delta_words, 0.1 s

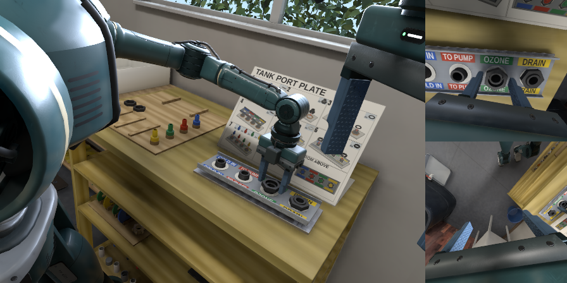R 148 116 193, 0 100 0, -21 0 98, 110. L 215 427 627, 0 100 0, 70 0 -72, 55. Base. Camera 1341, 6 46 88, 99 -13 0

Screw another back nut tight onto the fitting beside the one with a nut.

L right 0 ccw 27 B500500500
